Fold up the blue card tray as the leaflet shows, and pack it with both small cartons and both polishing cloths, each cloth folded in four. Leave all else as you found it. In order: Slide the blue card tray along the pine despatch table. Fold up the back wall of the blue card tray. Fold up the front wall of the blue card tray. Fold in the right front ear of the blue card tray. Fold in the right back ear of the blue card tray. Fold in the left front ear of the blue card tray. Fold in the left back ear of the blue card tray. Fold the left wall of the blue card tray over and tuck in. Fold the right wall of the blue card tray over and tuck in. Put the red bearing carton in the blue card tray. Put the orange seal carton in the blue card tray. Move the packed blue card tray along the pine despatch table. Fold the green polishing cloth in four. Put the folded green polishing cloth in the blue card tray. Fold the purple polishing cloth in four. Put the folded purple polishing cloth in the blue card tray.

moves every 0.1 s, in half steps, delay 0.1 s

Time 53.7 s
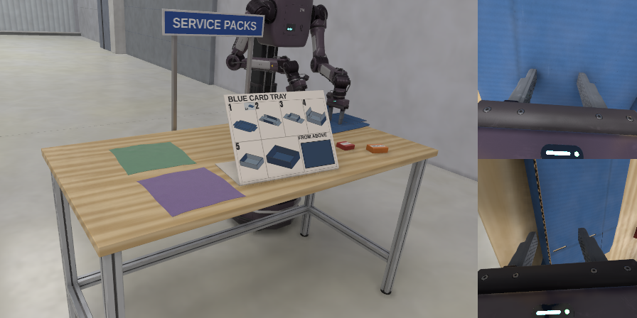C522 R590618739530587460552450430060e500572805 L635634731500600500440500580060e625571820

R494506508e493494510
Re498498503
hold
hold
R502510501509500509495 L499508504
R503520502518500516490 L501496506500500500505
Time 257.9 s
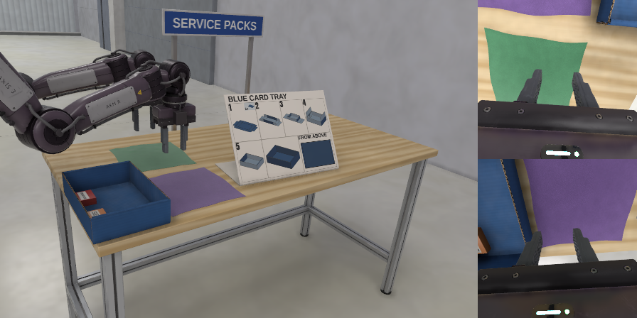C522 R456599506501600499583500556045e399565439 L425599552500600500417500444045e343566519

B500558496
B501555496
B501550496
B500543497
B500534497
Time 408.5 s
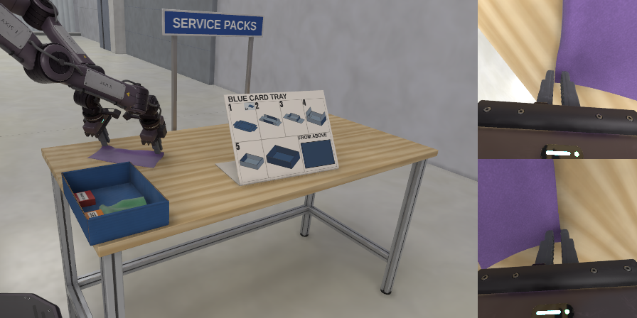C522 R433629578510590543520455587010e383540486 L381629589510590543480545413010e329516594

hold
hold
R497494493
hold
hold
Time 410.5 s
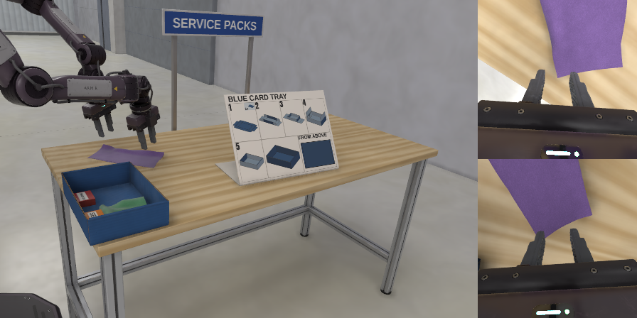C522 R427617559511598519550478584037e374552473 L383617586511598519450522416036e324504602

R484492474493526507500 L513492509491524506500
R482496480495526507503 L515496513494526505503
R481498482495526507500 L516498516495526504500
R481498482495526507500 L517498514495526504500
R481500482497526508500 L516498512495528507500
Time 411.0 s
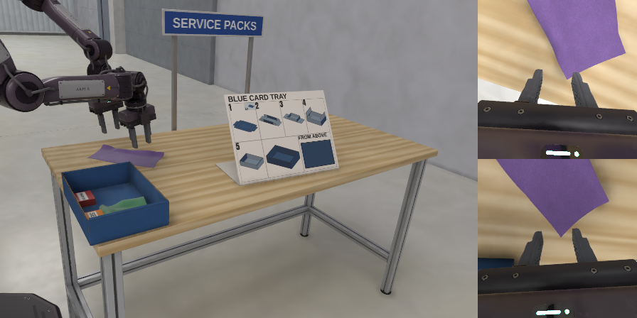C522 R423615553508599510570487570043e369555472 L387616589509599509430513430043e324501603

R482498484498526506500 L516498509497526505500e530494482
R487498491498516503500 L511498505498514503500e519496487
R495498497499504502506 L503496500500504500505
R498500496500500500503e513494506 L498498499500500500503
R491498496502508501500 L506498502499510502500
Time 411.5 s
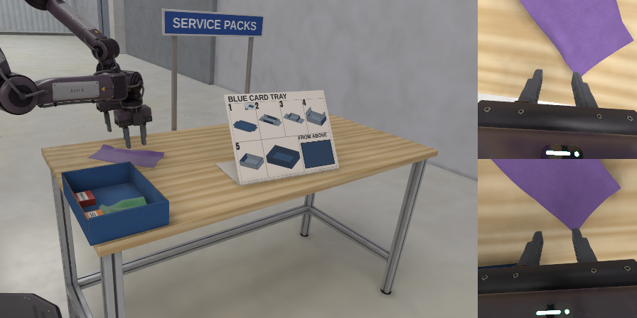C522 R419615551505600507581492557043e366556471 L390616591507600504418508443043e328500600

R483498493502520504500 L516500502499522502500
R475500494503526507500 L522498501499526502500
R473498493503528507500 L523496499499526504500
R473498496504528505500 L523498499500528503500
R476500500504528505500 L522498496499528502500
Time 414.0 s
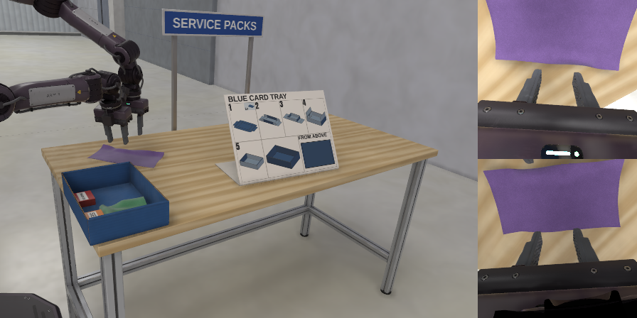C522 R402616558505597522598499480046e354561467 L407616584500600499402501520046e344505583

R498538499e501540506 L498538499e505546493
R498534499e501536506 L498532499e503540495
R498520499e504522505 L497518498e503526495
hold
hold
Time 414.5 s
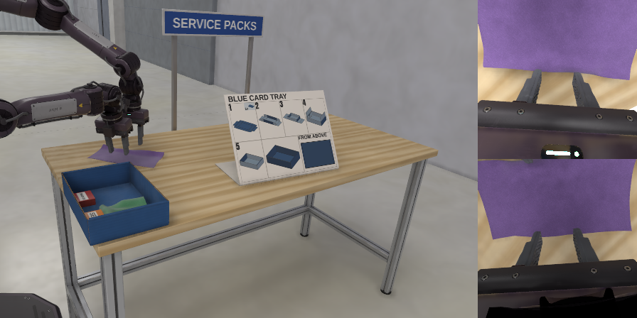C522 R402625558505597522598500480046e354570467 L407626584500600499402500520046e344514583

hold
hold
hold
R501504498502496497500 L496506495503500500500
R502512497503492495500 L495512489
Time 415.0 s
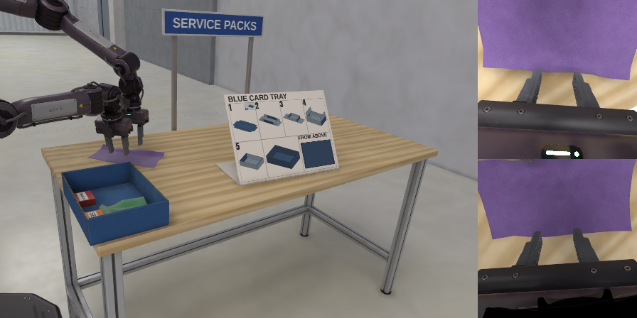C522 R402625558505597522598499481046e354570467 L407626584500600500402501520046e344514583

R502518497504494498500 L494518484
R503520500504498498500 L494520484
R503522500 L496520488
R501520498 L499518492
R500514497 L498514496
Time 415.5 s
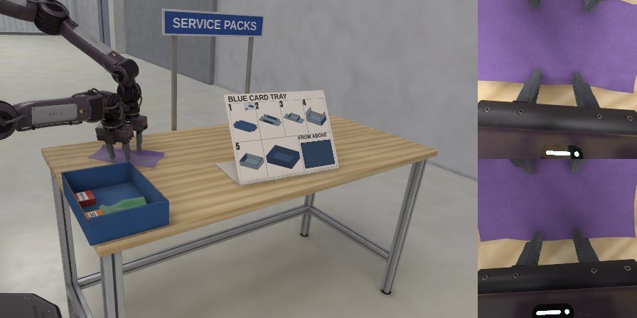C522 R403631558507597525599497484046e355571465 L407632581500600500402500520046e345518580

R500510497 L497510498
R500506497 L497508498
R498504499 L497506498
hold
hold
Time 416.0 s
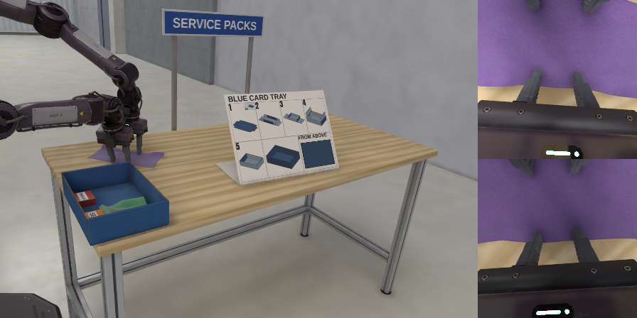C522 R403633558507597525599497484046e355570465 L407634581501600501402500520046e345520578

hold
hold
hold
R498502499500500500492 L497502498500500500492
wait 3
L496502499500500500503
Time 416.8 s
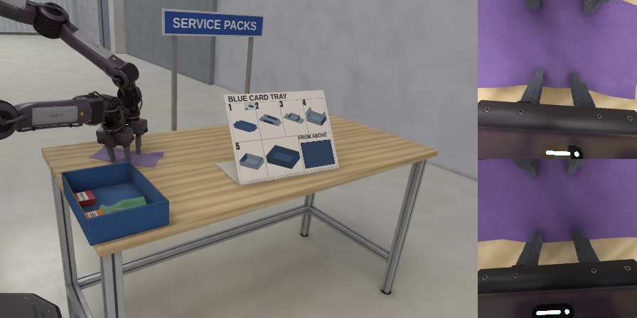C522 R403633558506597525599498484038e355570466 L407634581500600501402500520038e345520578

R500502497500500500503
R501502498500500500497 L498502499500500500497
R501502498 L500502497
R504502498500500500490 L502502497500500500490
R504502498500498500490 L502502497
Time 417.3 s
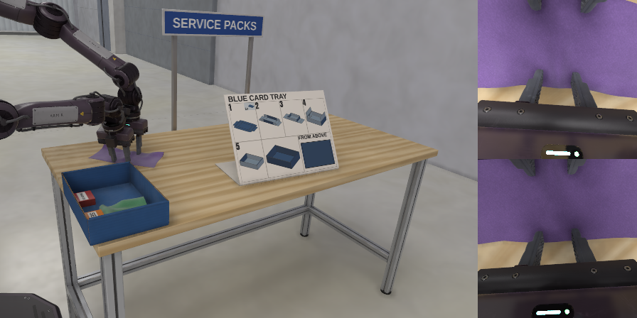C522 R404633558506597525599498484041e355570466 L407634581500600501402500520041e346521577

R505502496501500498490 L502502497500500500490
R505502496501500498497 L502502497500500500490
R505502496498500499490 L502502497
R505502496 L502502497
R505502496500500500490 L502502497
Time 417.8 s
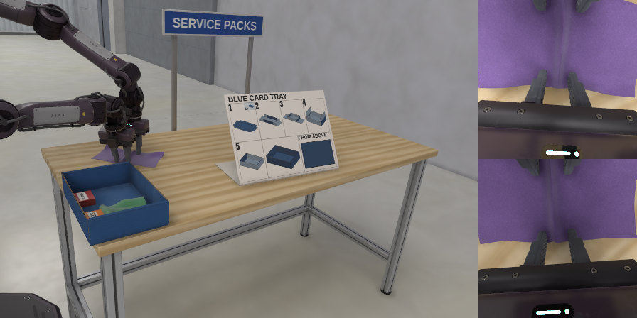C522 R405633558506597525599497485021e356570466 L409634581500600500402500520022e347522574

R505502496500500500492 L502502497500500500490
R504502498500500500490 L502502497
R505502496 L502502497500500500497
R507502497 L503502495500500500494
R507502497500500500496 L503502495
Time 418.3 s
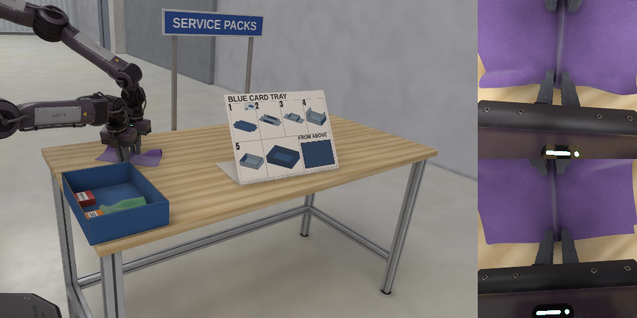C522 R407633557506597525599498485011e356570467 L410634580500600500402500520005e348522572

R504502498500500500495 L502502497500500500495
R504502498 L502502497
R504502498498500499495 L502502497
R504502498
R502502497500500500500 L500502497
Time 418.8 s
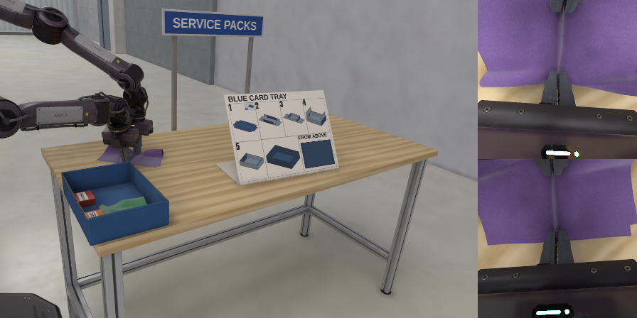C522 R408633557506597525599497485002e357570467 L412634580500600500402500520002e349524568

hold
R500502497
hold
hold
L495498497
L495494497
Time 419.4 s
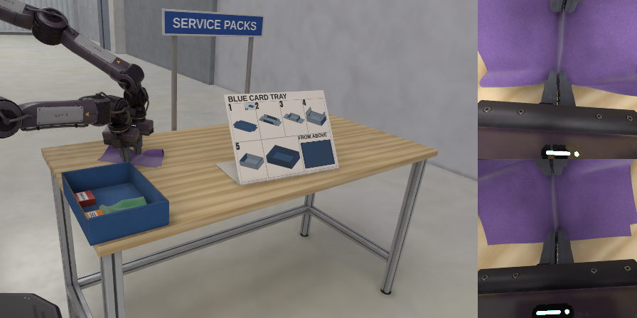C522 R409633557506597525599498485002e357570467 L412634580500600500402500520002e349524568

L496488499
L496480502
L496476502
R498500499 L494474501
R498496499 L494474501
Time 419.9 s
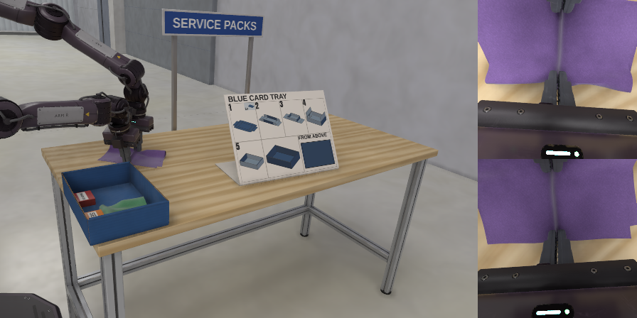C522 R409633557506596525599498485002e357570467 L413630580500600500402500520002e349521571

R497490500 L498474503
R497486500 L498476503
R498482499 L496478502
R498480499 L494482501
R498480499 L497484500
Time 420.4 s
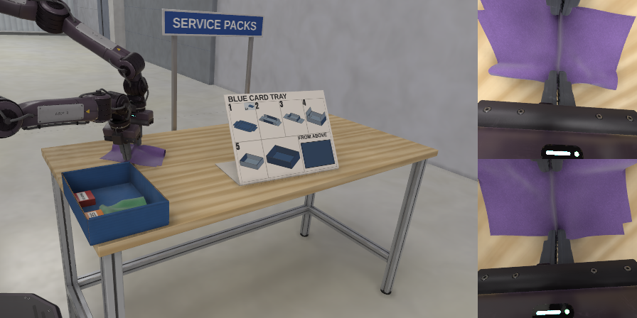C522 R409630558506596526599498485002e357570467 L412625580500600500402500520002e348516576

R498484499 L497488500
R498490499
R498494499 L496496499
hold
hold
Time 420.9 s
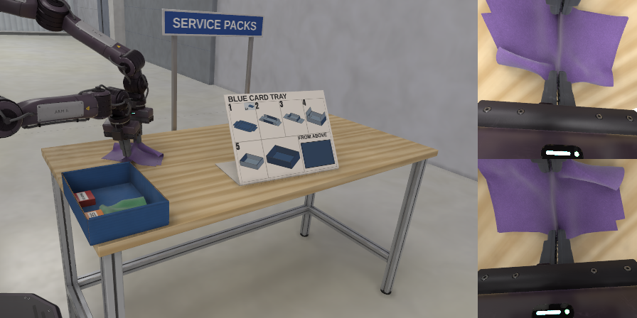C522 R409627558506597525599498485002e357570468 L412623581500600500402500520002e347514577

L497498498
hold
hold
R500500500
R499502502
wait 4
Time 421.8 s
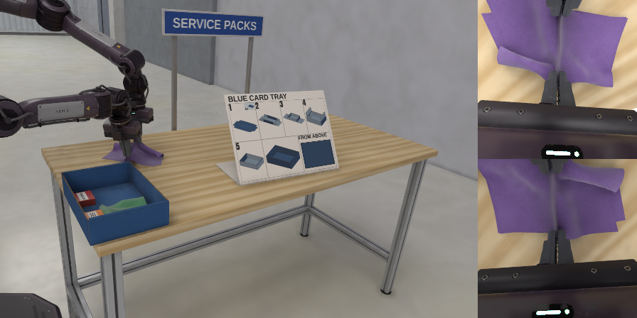C522 R409627559506597525599498485002e357569468 L412623580500600500402500520002e348514577

hold
hold
R500498497500504503518
R501496496502508504540
R502494497503506502540
R506492499503502500540
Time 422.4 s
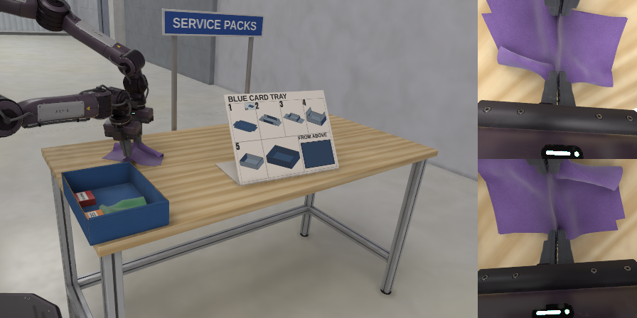C522 R409627558505596526598500481002e356570468 L412623580500600500402500520002e348514577

R509494501503500500540
R509496504506500499540
R505500506506500499540
R504502505504500498538e515496503
R503506507504500498500e519496501
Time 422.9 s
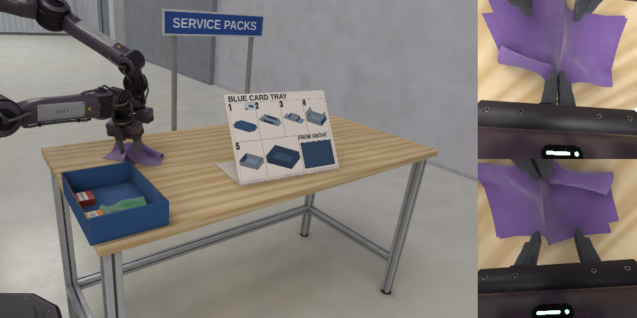C522 R412626560506595530598500481063e357569469 L412623581500600500402500520002e348514577

R501514506504500501500e515496503
R499516504
R499516504
R499514502
R498512499
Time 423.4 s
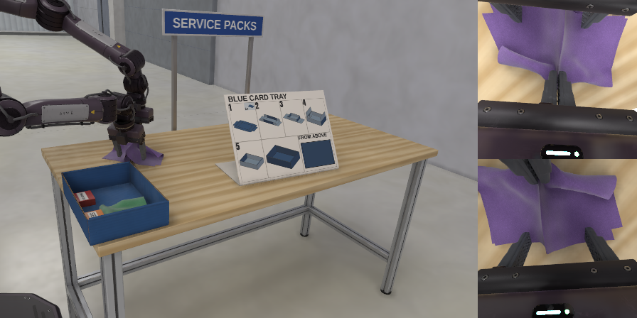C522 R412631561506595532598500481080e359569469 L412623580500600500402500520002e348514577

hold
hold
R497498498
hold
hold
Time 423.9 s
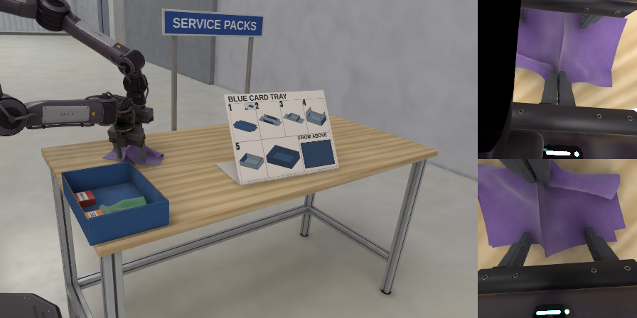C522 R412632561506595532598500481080e359569469 L412623580500600500402500520002e348514577

hold
R500500497501500498493
R498502496501500498485
hold
R496498499500502500477
hold
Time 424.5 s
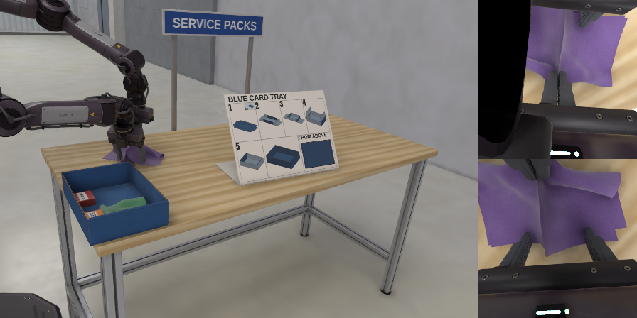C522 R412632561507594532598500481070e359569468 L412623580500600500402500520002e348514577

R497500500500500500486
hold
R497498498500500500490
R497500498500500500490
R497502498500500500497
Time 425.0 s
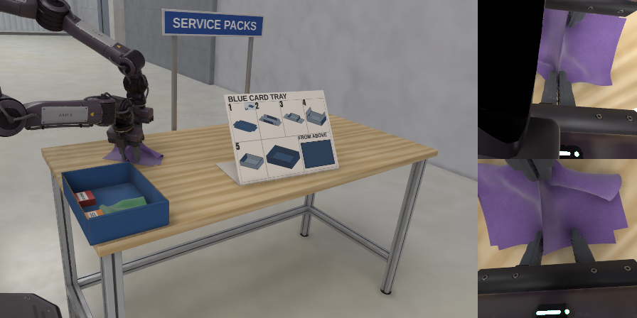C522 R411633561507595532598500480039e359569468 L412623580500600500402500520002e348514577

R498502499
R498502499500500500492
hold
R498500499500500500503
hold
R498500499500500500495
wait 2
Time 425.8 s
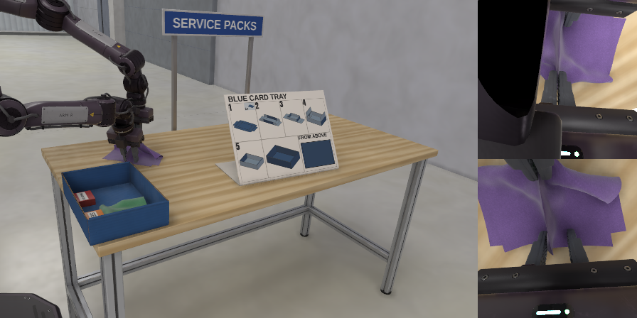C522 R411633561507595532598500480028e359569468 L412623580500600500402500520002e348514577

R498500499500500500490
hold
R498500496500500500504
R497500498500500500497
R498500499
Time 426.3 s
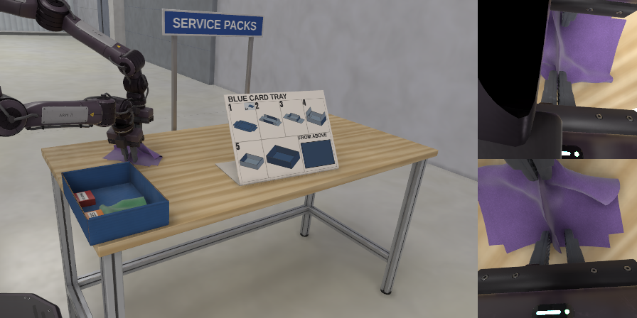C522 R411633561507595532598500480021e359569468 L412623580500600500402500520002e348514577

hold
hold
hold
hold
R498500499500500500492
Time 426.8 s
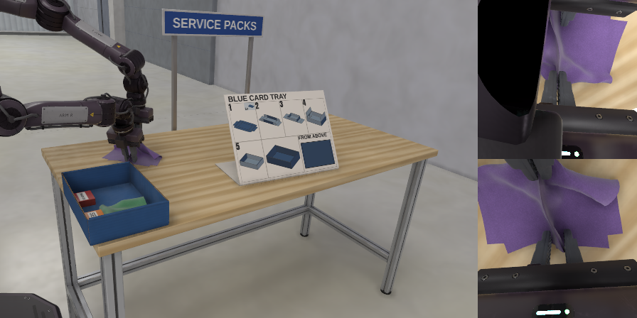C522 R411633561507595532598500480018e359569468 L412623580500600500402500520002e348514577

hold
hold
hold
R498500499500500500497
hold
R500500497500500500495
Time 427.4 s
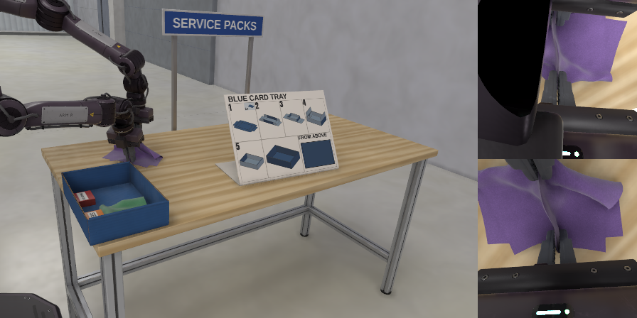C522 R411633561507595532598500480006e359569468 L412623580500600500402500520002e348514577

hold
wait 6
R498498499
R498496499500500500514
R498494499500500500508
hold
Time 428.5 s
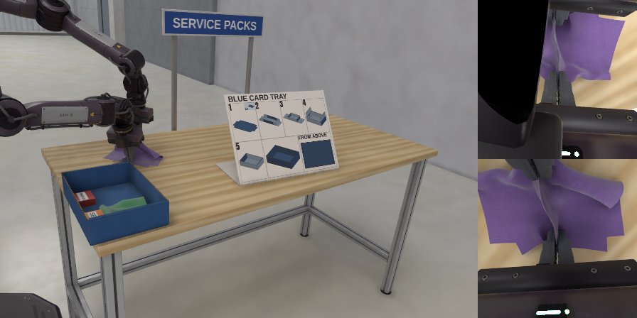C522 R411633561507595532598500480003e359569468 L412623580500600500402500520002e348514577

hold
hold
hold
hold
R499496504503500500500
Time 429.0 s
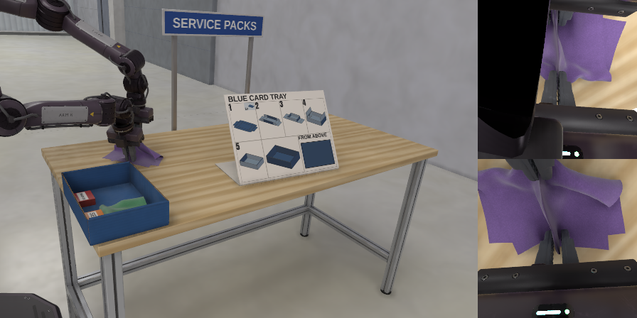C522 R411633561507595532598500480011e359569468 L412623580500600500402500520002e348514577

R501496513506500499500
R502498514508500499500
R502500511507500497500
R498502506
R499504502503500500506
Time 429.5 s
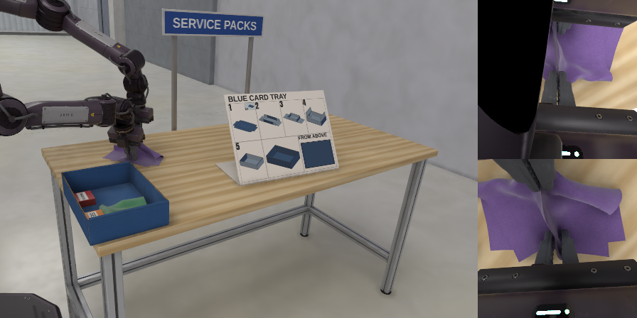C522 R412633565508593536598499480011e359569469 L412623580500600500402500520002e348514577

hold
R498500499500500500500
R498502499
R500502497500500500507
hold
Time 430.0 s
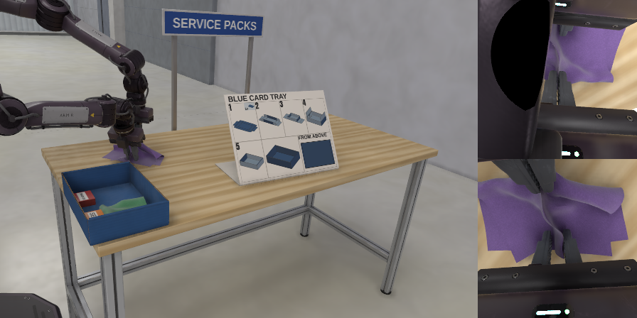C522 R412633565508593537598500480023e359569469 L412623580500600500402500520002e348514577

R497502498500500500508
hold
R500502497500500500507
hold
R497502498500500500507
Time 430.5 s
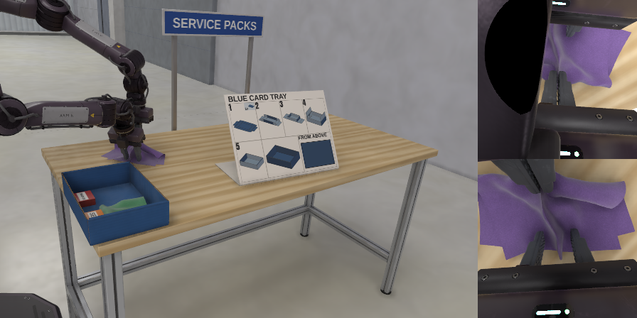C522 R412633565508592537598500481038e359569469 L412623580500600500402500520002e348514577

hold
R500502497499500502507
hold
R497502498498500499506
hold
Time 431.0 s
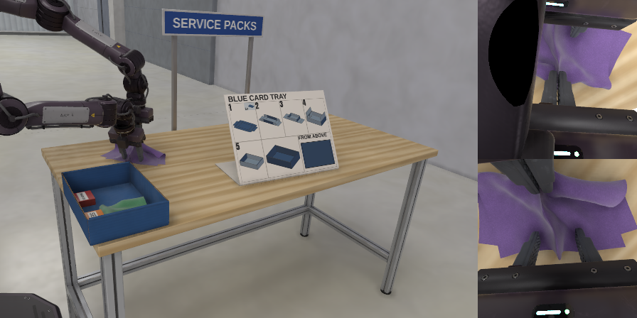C522 R412633565507593537598500481057e359569470 L412623580500600500402500520002e348514577

hold
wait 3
R498502496500500500504 L496500499
hold
R495502494497500500500 L494504498
R492502494497500500506 L494506498
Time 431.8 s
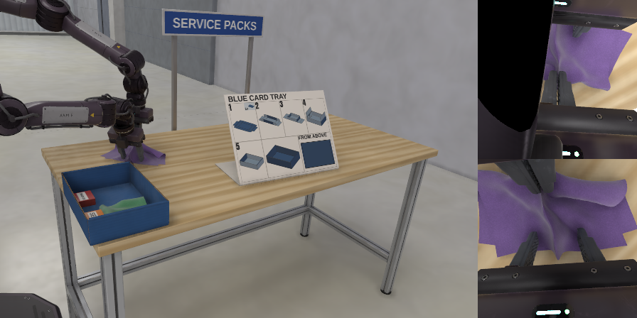C522 R412633565508593537598500481058e359569469 L412623581500600500402500520002e347515577

R492502494497500500500 L491510499
R490502493496500502504 L491510499
R489502492494500501500 L491512499
R486502492494500501504 L490514500
R486502492494500501500 L488514499
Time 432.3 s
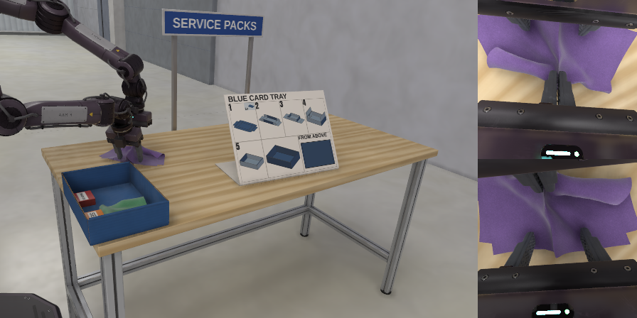C522 R410633564507594534598500481071e359569469 L411627581500600500402500520002e347517577

R486502492494500501504 L488514499
R489502492 L491514499
R489502492496500502503 L491514499
R489502492494500501500 L491514499
R489502495496500499500 L491512499
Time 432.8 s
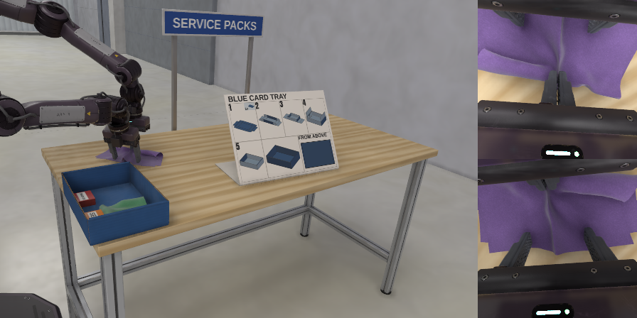C522 R407633562506595530598500480078e358569469 L409632581500600500402500520002e346519577

R492502494497500500500 L491510499
R492502494497500500500 L491508499
R492502494497500500500 L493506500
R493502495497500500507 L496502499500500500514
L496502499500500500507
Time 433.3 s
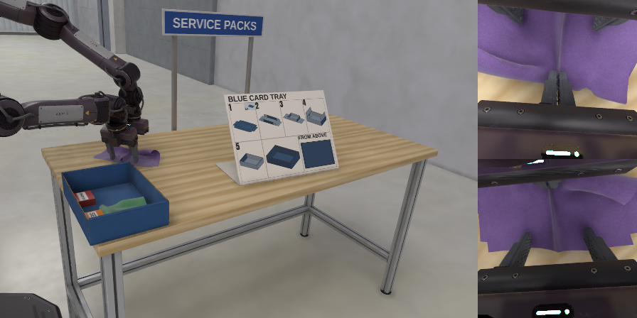C522 R405633562506596527598500480077e358569468 L408634581500600500402500520002e346521576

hold
hold
hold
hold
R500502497500500500504 L494502498500500500508
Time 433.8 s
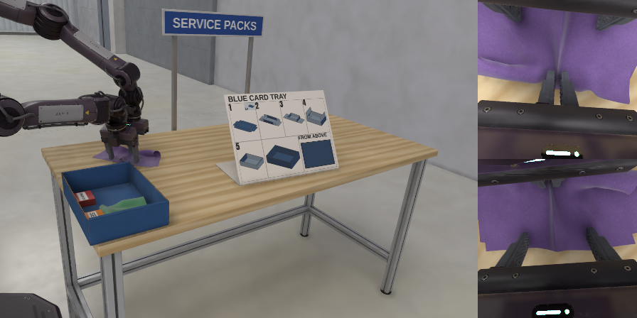C522 R405633562506596527598500480084e358569468 L408634581500600500402500520008e346521576

hold
hold
hold
hold
hold
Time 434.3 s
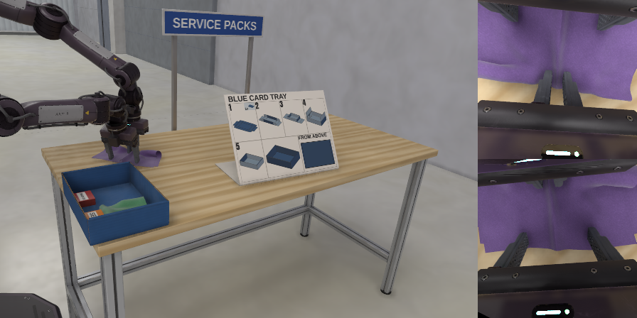C522 R405633561506596527598500480088e358569468 L408634581500600500402500520015e346521577

R498502499500500500504 L497502498500500500509
hold
hold
hold
R498502499498500499505 L497502498500500500508
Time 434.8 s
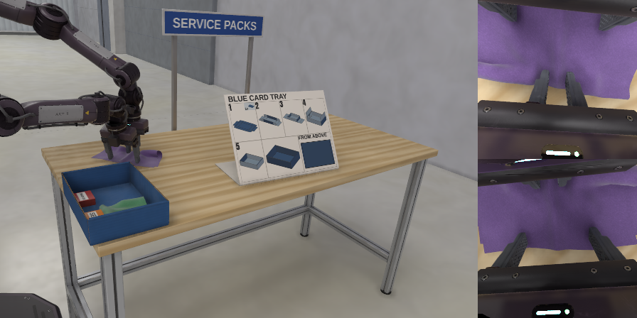C522 R405633562506596527598500480092e358569468 L408634581500600500402500520024e346521577

hold
R500502497500498500504 L494502498500500500508
hold
R497502498500500500504 L496502499500500500508
hold
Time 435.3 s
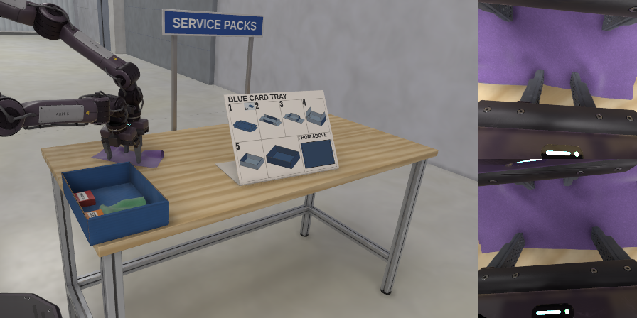C522 R405633561505596527598500480104e358569468 L408634581500600500402500520046e346521577

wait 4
L495502497
hold
hold
L497498498
L497492498500500500513
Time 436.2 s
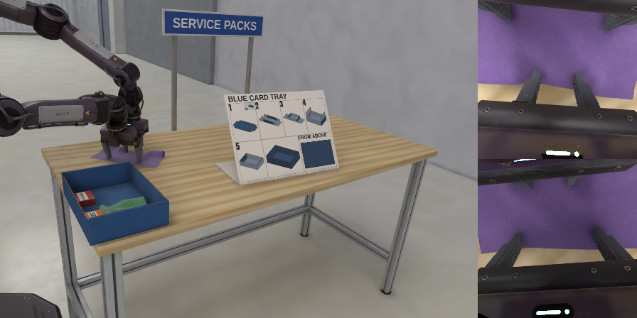C522 R405633561505596527598500480104e358569468 L408634581500600500402500520047e346521577

L498490496
L499488494500500500533
hold
L500494497500500500540
L497496498500500500526
